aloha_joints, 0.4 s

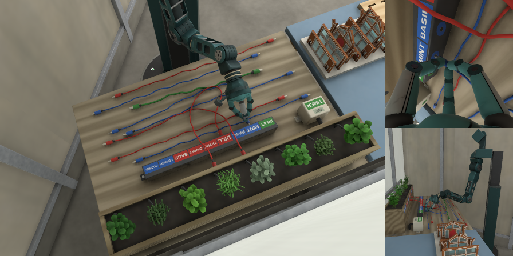R joints -46 9 108 148 50 41, 483 325 44, 47 32 -82, -83 -15 -53, 6, tips 0 -17 153, 5 3 151, -10 6 153. Torso joints 587. Base. Camera 938 197 1057, -36 -6 -93, -6 100 -4
[-0.798, 0.157, 1.883, 2.587, 0.870, 0.712, 0.04, 0.000, -0.017, 0.153, 0.005, 0.003, 0.151, -0.010, 0.006, 0.153, 0.587, 0.000, 0.000, 0.000]

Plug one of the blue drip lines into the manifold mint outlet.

[-0.788, 0.182, 1.853, 2.596, 0.861, 0.706, 0.06, 0.000, -0.017, 0.153, -0.013, -0.007, 0.139, 0.005, -0.003, 0.145, 0.587, 0.000, 0.000, 0.000]
